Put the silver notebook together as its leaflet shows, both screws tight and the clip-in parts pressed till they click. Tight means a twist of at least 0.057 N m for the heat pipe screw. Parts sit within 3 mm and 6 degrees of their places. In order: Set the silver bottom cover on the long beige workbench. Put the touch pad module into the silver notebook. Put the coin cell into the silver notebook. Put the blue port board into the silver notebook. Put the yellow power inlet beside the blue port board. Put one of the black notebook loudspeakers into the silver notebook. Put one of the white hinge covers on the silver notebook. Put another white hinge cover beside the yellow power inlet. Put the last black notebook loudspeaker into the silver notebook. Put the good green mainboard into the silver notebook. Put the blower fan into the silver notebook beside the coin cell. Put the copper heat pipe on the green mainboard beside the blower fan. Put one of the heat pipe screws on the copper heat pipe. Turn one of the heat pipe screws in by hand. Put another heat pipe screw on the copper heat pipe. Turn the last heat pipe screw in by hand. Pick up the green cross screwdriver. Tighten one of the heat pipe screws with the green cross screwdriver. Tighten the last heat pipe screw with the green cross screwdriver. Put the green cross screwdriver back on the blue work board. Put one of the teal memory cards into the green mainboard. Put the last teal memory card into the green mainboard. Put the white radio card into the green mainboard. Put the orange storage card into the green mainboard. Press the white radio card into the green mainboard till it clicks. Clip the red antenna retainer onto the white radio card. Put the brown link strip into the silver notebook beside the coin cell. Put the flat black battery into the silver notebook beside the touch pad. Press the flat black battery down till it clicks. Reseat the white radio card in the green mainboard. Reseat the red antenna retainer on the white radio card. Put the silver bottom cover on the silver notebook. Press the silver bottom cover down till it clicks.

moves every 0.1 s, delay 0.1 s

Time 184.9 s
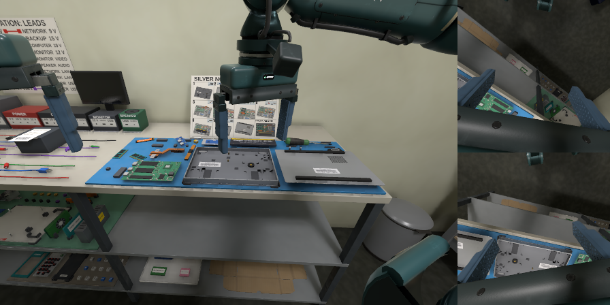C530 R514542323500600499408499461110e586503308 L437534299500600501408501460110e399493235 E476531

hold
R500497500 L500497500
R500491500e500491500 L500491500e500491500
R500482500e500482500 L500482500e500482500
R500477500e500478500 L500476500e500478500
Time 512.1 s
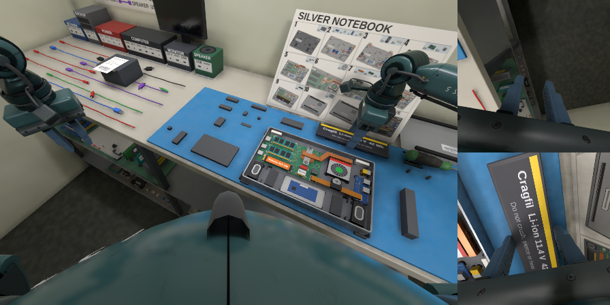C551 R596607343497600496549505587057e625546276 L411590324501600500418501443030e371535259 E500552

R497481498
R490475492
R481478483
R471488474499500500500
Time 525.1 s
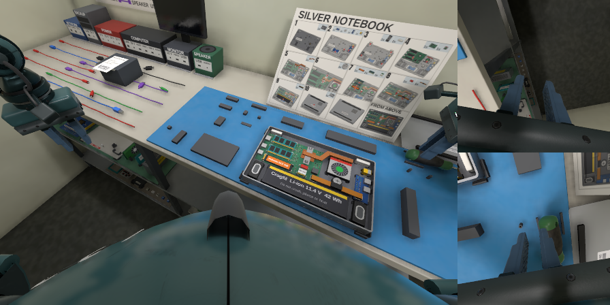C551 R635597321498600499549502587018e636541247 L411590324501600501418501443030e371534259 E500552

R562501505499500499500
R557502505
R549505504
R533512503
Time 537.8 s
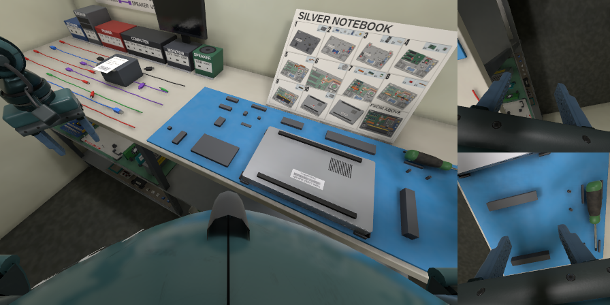C551 R620576291500600500549500587070e636539220 L411590324501600501418501443066e371535259 E500552

hold
hold
hold
hold
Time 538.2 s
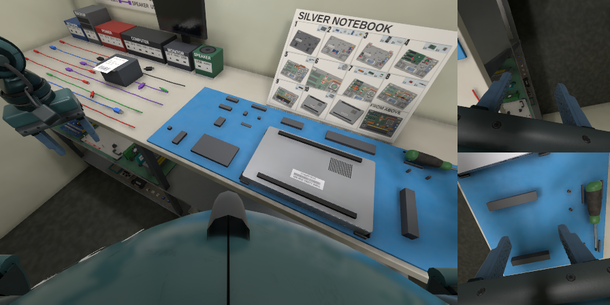C551 R620576291500600500549500587070e636539220 L411590324501600501418501443066e371535259 E500552

done
